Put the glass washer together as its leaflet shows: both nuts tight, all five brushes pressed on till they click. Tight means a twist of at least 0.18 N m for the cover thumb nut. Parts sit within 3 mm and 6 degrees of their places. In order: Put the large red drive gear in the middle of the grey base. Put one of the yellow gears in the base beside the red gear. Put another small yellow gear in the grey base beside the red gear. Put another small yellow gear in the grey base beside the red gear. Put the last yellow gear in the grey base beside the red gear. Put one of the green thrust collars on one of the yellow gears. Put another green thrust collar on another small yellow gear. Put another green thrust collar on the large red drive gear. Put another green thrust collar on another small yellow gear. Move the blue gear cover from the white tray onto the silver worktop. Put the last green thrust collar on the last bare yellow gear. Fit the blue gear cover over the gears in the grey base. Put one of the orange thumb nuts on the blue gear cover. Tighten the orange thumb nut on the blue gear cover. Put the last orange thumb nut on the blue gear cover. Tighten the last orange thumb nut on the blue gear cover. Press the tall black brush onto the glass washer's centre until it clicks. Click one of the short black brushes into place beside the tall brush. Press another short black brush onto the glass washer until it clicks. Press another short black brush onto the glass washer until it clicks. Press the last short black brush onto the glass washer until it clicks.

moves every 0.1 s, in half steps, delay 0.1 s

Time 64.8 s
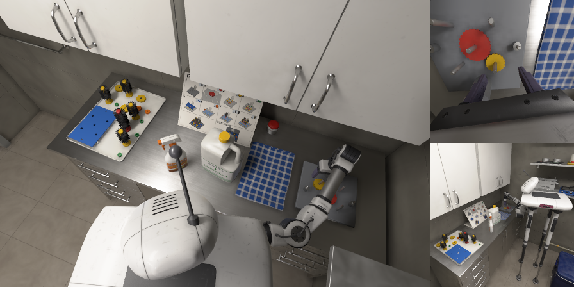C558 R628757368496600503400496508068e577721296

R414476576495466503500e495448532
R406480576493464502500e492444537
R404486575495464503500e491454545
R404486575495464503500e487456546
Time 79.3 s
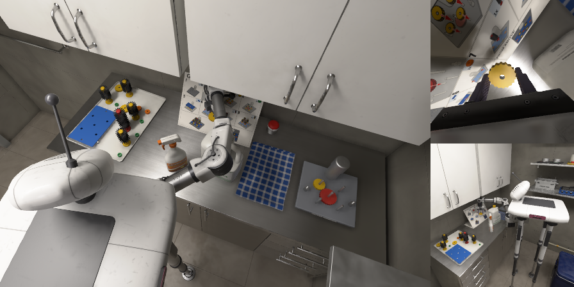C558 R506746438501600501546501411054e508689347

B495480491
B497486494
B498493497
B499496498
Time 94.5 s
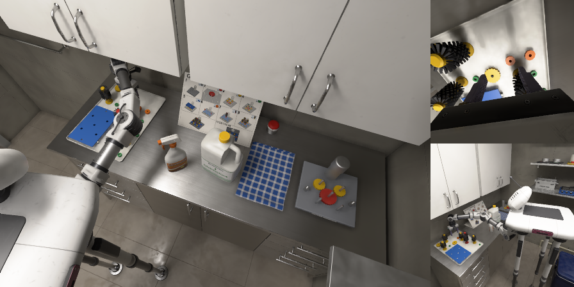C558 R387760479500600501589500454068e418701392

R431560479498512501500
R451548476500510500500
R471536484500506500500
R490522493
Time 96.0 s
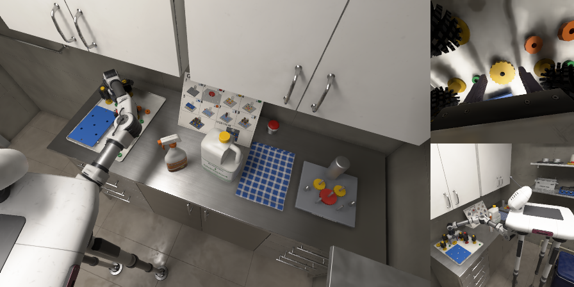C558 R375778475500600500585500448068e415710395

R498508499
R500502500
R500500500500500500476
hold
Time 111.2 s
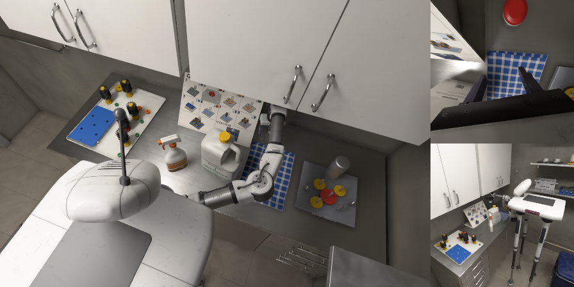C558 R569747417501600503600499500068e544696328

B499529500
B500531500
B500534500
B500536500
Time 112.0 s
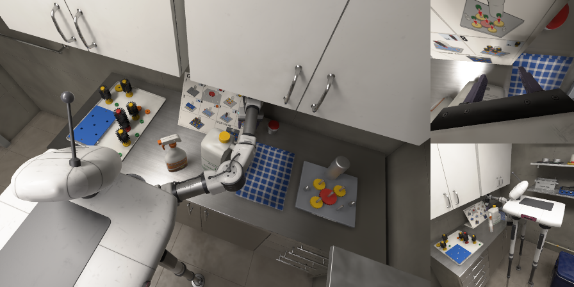C558 R543747426501600503600499500068e519696337

B500544500
B500546500
B500546500
B500547500
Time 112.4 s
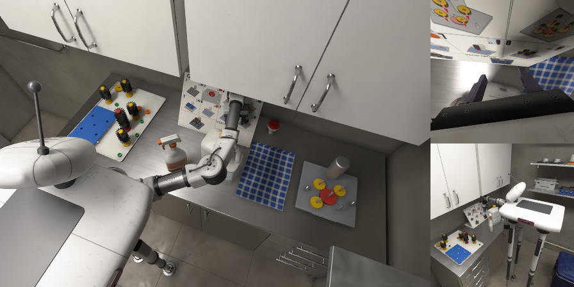C558 R529746431501600503600499500068e502696342

B500548500
B499549500
B499549500
B499549500
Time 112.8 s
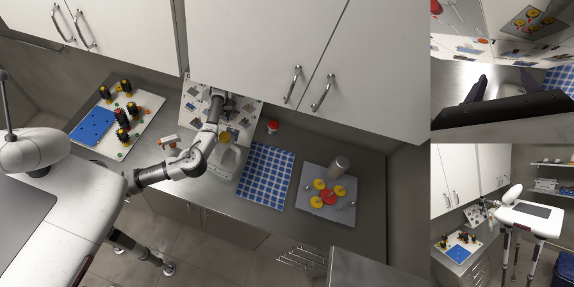C558 R511747437501600503600499500068e484696349

B500550500
B500550500
B500549500
B500548500
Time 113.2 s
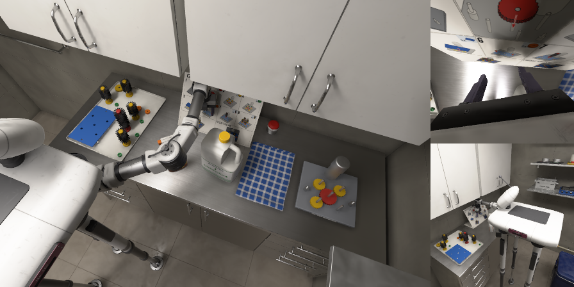C558 R489747444501600503600499500068e465696355

B500548500
B500547500
B499546500
B499545500
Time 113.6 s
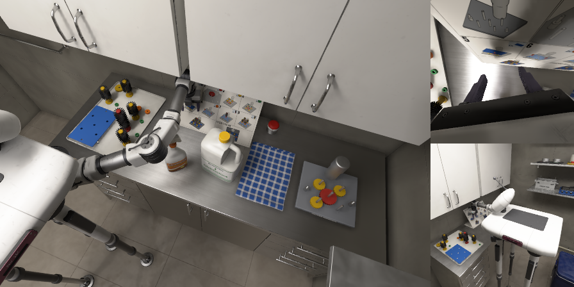C558 R471747451501600503600499500068e446696362

B499544500
B500542500
B500541500
B500539500
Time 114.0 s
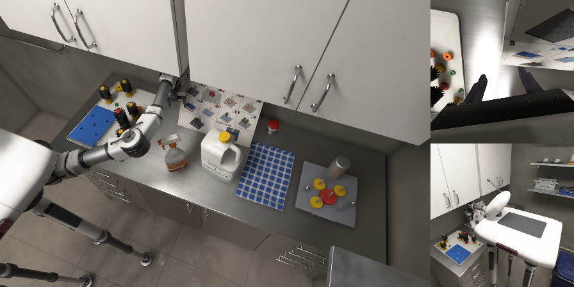C558 R454746456501600503600499500068e429696367

B500537500
B500535500
B500533500
B499531500
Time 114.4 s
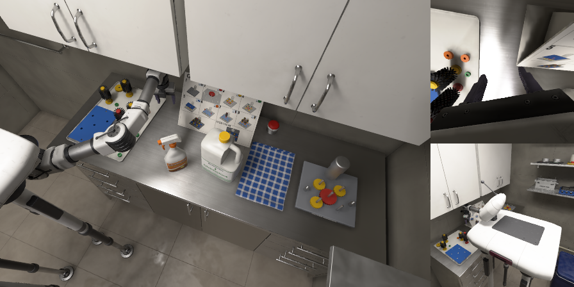C558 R439746461501600503600499500068e415696372

B499529500
B500527500
B500524500
B500521500
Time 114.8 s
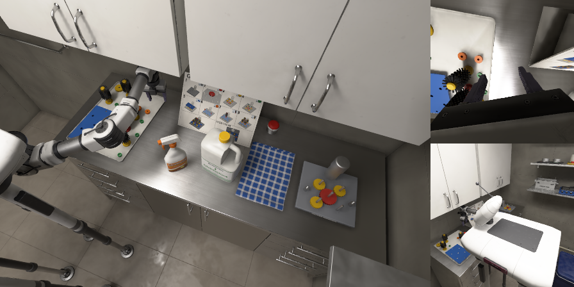C558 R428746465501600503600499500068e403696376

B500518500
B500515500
B500513500
B500510500
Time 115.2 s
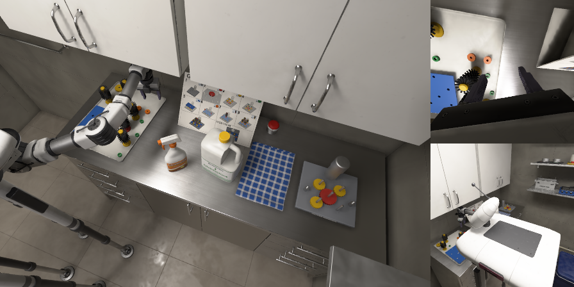C558 R421746468501600503600499500068e396696379

B500508500
hold
hold
hold
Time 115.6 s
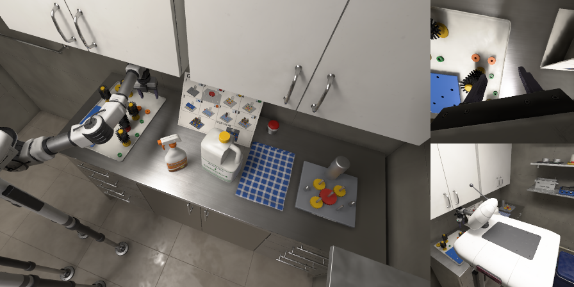C558 R418747469501600503600499500068e393696380

hold
hold
R477500516500494500500
R454500537500490500500
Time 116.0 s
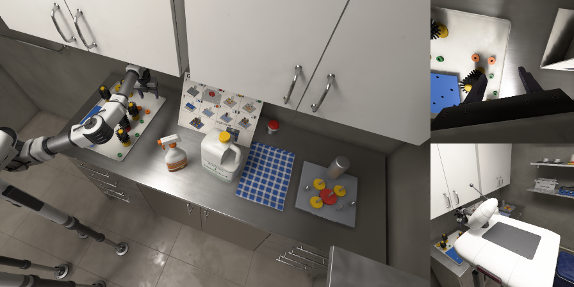C558 R418747469501600503600499500068e393696380

R428500557498484499500
R415500567498480499500
R405500573498478499500
R405498573498478501500
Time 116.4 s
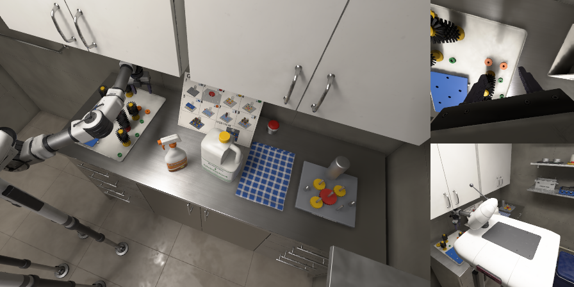C558 R405747478501600503599499510068e391696387

R407498572498478501500
R407500574500478500500
R405502573500478500500
R405502573500478500500
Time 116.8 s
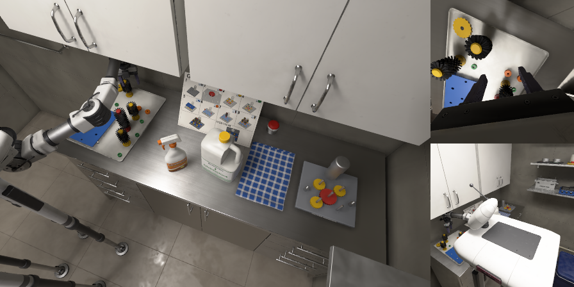C558 R386746493501600501597499526068e385696402

R407506572498478499500
R410516570498480499500
R418542562499482502500
R434570552500484500500
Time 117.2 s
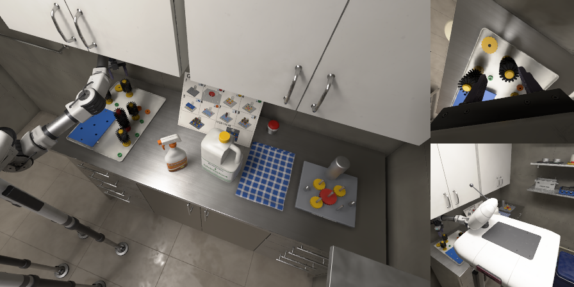C558 R367748507501600500592499540068e375698417

R457594534500490500500
R474602520500494500500
R492590508
R498564501
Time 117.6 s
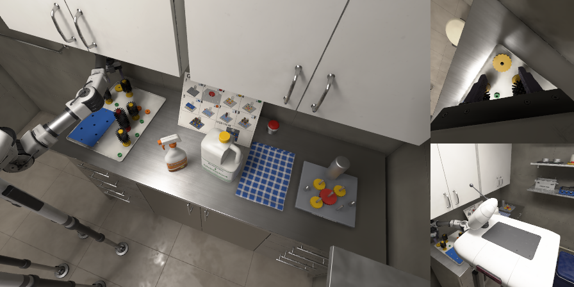C558 R357765515500600499588500547068e369707426

R500534500
R500512500
hold
hold
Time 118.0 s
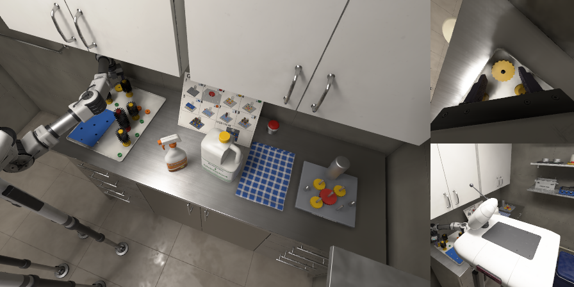C558 R356773515500600500588500548068e369711426

hold
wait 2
R503506497500500500460
R504514495500500500460
R503518497500500500460
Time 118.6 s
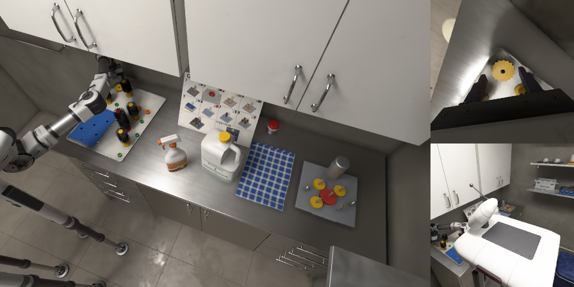C558 R357774515500600500588500548068e370711426

R502518499
R500512500500500500460
R500504500500500500460
R500500500500500500465
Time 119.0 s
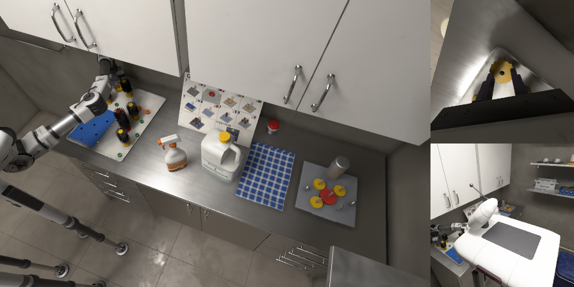C558 R357777515500600500588500548029e370713425

hold
R500500500
hold
hold
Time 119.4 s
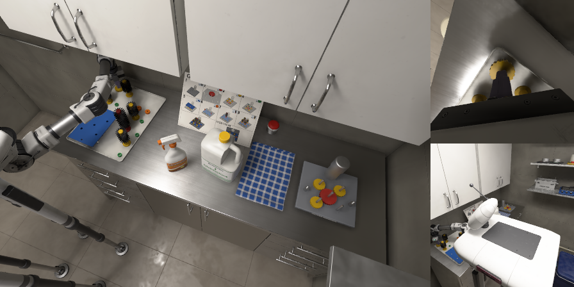C558 R357777515500600500588500548000e370713425

hold
R500502500
R500504500
R500506500
R499506502
R499506502
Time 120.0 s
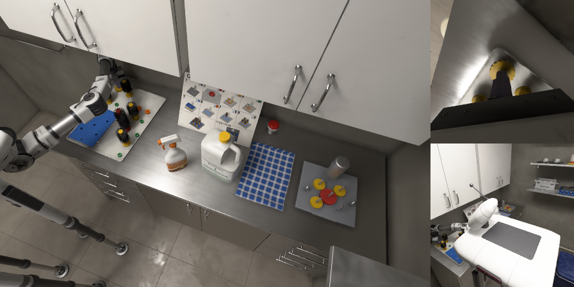C558 R357777515500600500588500548000e370713425

R498506501
R500500500
hold
hold
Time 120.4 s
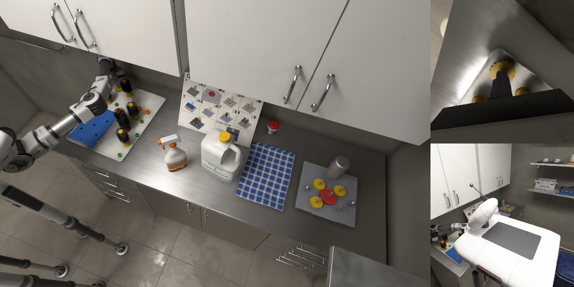C558 R357778515500600500588500548000e370713426

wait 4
R500502500
R501506498
R500506494
R499506487
R499506483
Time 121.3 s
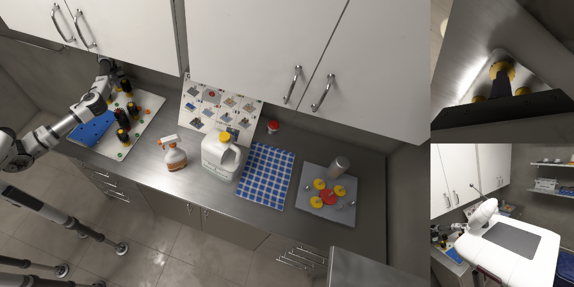C558 R357778515500600500588500548000e370713425

R499504481
R499504481
R499504481
hold
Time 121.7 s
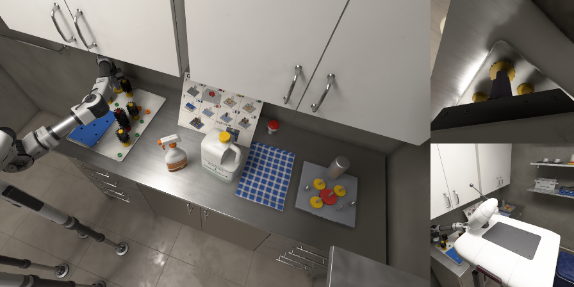C558 R357778511500600500588500548000e373712422

R500504494
hold
hold
hold
R500484500500500500540
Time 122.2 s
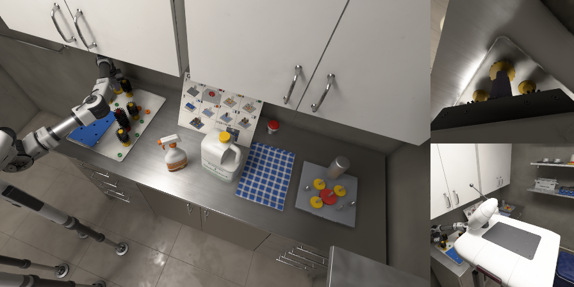C558 R357778510500600500588500548000e375712421

R500468500500500500540
R500472500500500500540
R500490500500500500540
R500500500499500502540
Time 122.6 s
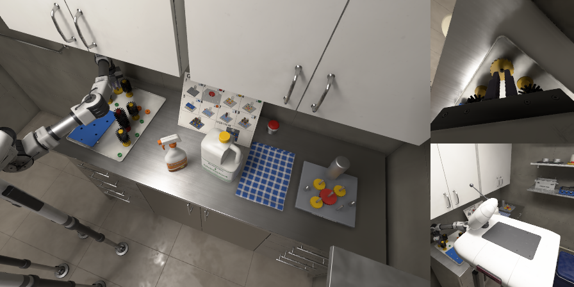C558 R357774509500600500588500548019e374710421

R500502500500500500540
R498500499500500500527
hold
hold
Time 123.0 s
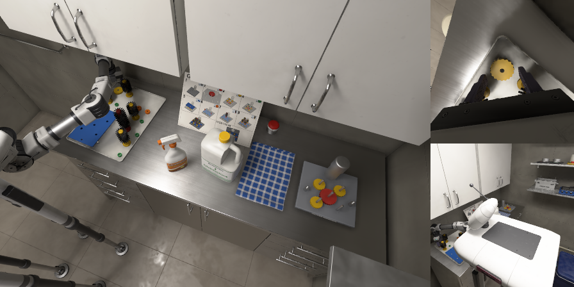C558 R357774509500600500588500548068e375710421

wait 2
R500516500
R499530502
R499536502
R500530500
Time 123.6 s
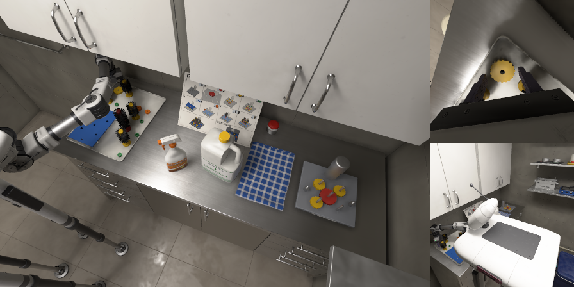C558 R357777510500600500588500548068e374711421

R501518498
hold
hold
R500500500502500501476
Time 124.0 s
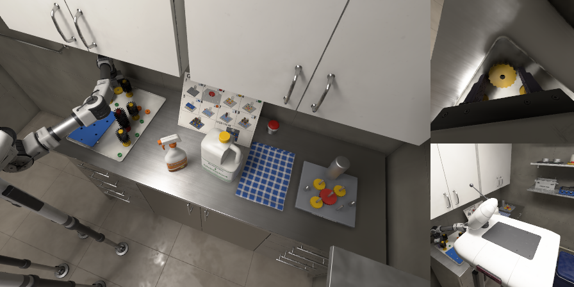C558 R357781509500600500588500548068e375713421

hold
hold
hold
hold
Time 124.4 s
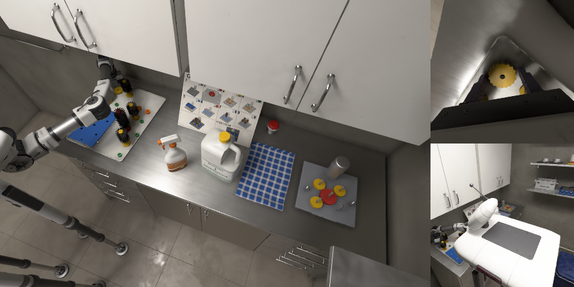C558 R357781509500600501588500548067e375713421

hold
hold
hold
R499480502504502499500
R501460504509502496500
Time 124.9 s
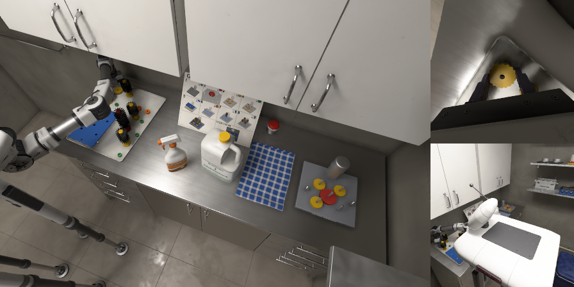C558 R357781509500600501588500548053e375713421

R502440507519502493500
R504432509527502491500
R506424510534502489500
R509422507534502489500
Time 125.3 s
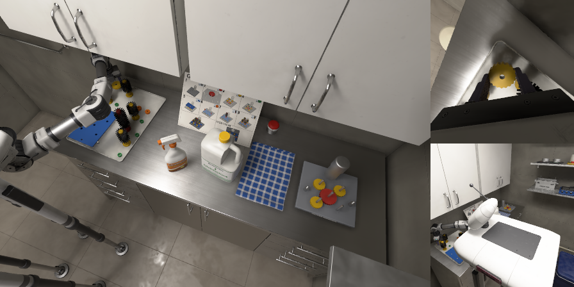C558 R357768511505599516588488545053e378707416

R515422498534502489500
R523422492535504487500
R531422486535504487500
R534422483535504487500
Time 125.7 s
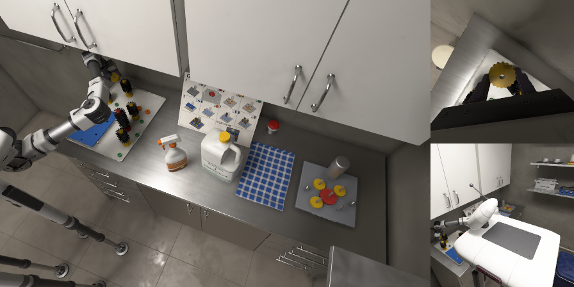C558 R361753511514591539587470538053e384698405

R540422476535504487500
R543420473535504487500
R545420471533504486500
R544426471530504488500
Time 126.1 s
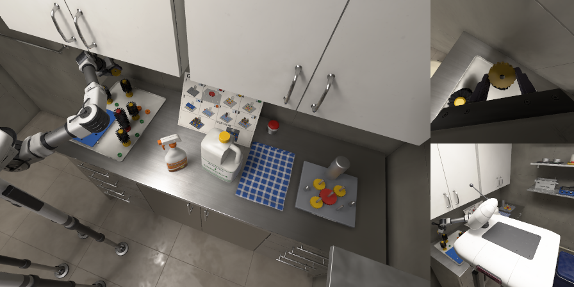C558 R369737506523577559585454527053e389691389

R536440477525502491500
R526458482519502493500
R515480492
R505492497
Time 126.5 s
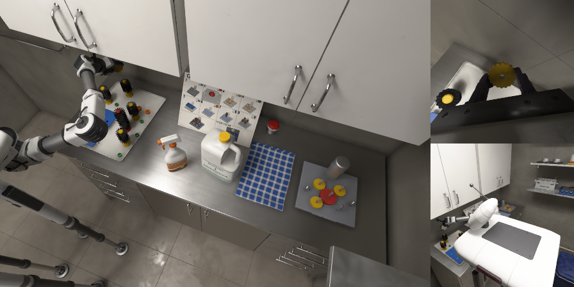C558 R375726501529565570582445517053e391688376

hold
hold
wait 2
B500498500
B500495500
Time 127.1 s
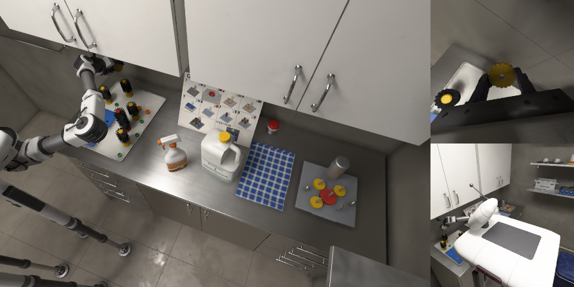C558 R376726501529565570582445517053e391688375

B500492500
B500490500
B500488500
B500485501
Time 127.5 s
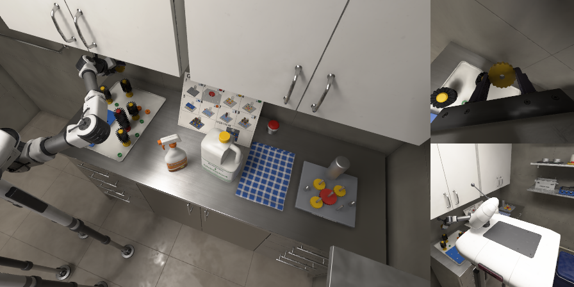C558 R379726500529565570582445517053e394688374

B500482501
B500480501
B500478500
B500475500
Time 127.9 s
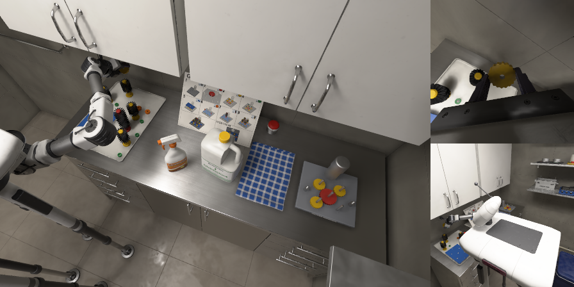C558 R385726498529565570582445517053e400688372

B500473500
B500471501
B500469501
B500466501
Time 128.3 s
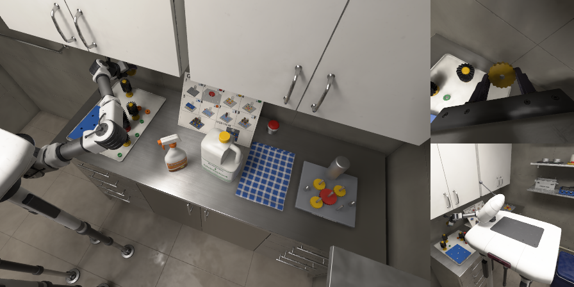C558 R394726495529565570582445517053e410688369

B500465501
B500463501
B500461501
B500459501
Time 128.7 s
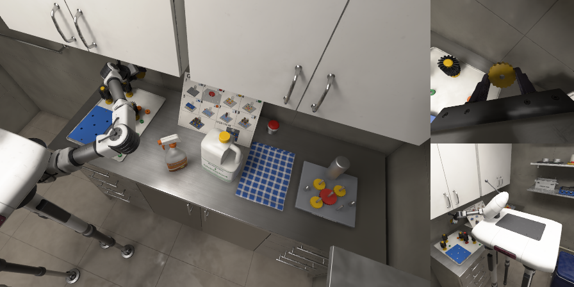C558 R408726490529565570582445517053e423688365

B500458501
B500457501
B500456501
B500455501
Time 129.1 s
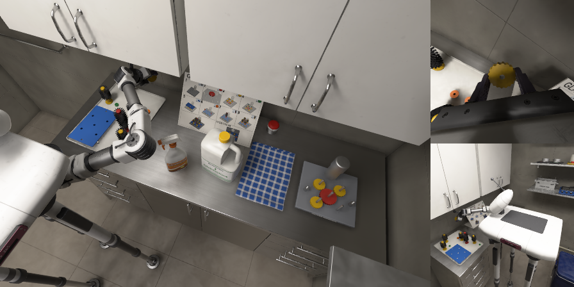C558 R424726485528565570582445518053e439688360

B500454501
B500453501
B500452501
B500451501
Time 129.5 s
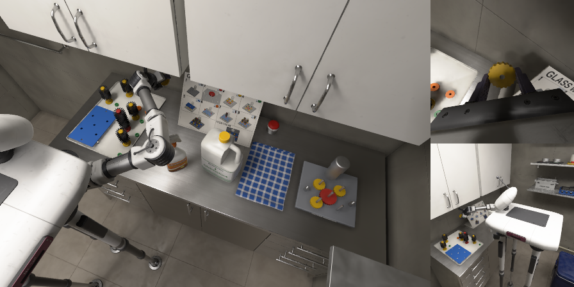C558 R441726479528565570582445518053e456688354

B500450501
B500450501
B500450501
B500451501
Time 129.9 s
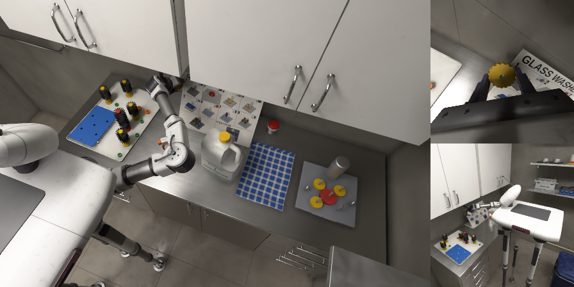C558 R460726473528565571582445518053e475688348

B500451501
B500451501
B500451501
B500451501
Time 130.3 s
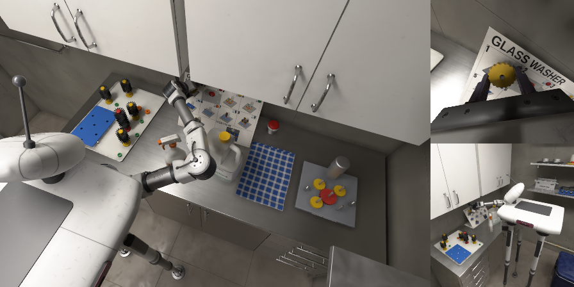C558 R478726467528565571582445518053e494688342

B500452501
B500453501
B500454501
B500455501
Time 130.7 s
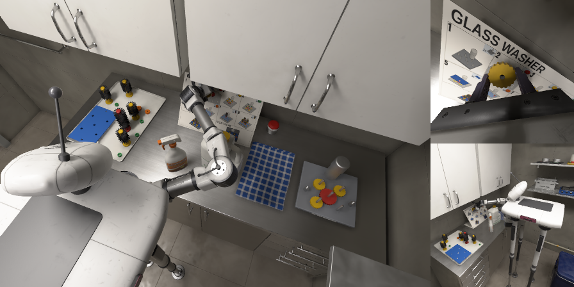C558 R496726461528565571582445519053e512688336

B500456501
B500457501
B500458501
B500460501
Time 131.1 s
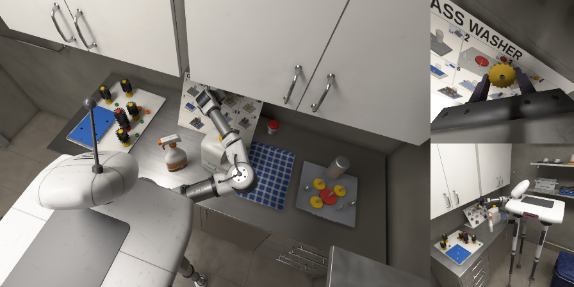C558 R513726455527565571582445519053e529688331

B500462501
B500464501
B500466501
B500467501
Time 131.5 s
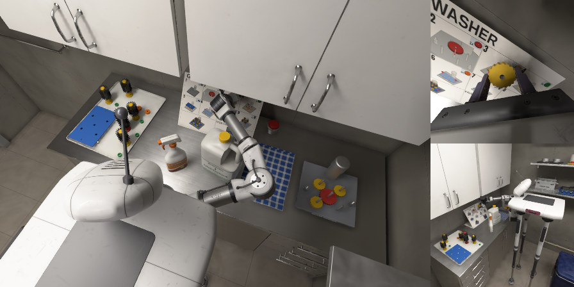C558 R525726452527565571581445519053e544688326

B500469501
B500471500
B500474500
B500476500
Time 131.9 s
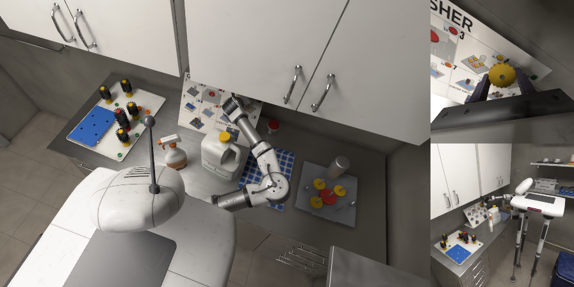C558 R538726447527565571581445519053e556688322

B500479501
B500481501
B500483501
B500486500
